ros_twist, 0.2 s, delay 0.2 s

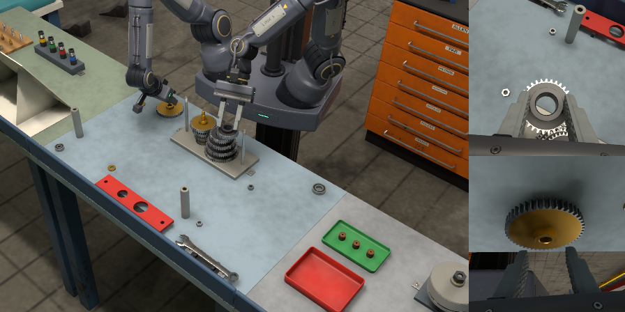R 243 -271 51, -62 4 -78, -7 -100 0, 41. L 420 46 192, 61 11 -79, 17 -98 0, 37. Base. Camera 1572 600 1246, -67 -31 -68, -44 90 3

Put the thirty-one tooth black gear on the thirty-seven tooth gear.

right_twist: {linear: {x: 0.000, y: 0.000, z: 0.000}, angular: {x: 0.00, y: 0.00, z: 0.00}}
right_gripper: {position: 0.041}
left_twist: {linear: {x: -0.098, y: -0.080, z: -0.027}, angular: {x: -0.03, y: -0.02, z: -0.10}}
left_gripper: {position: 0.000}
cmd_vel: {linear: {x: 0.000, y: 0.000}, angular: {z: 0.00}}
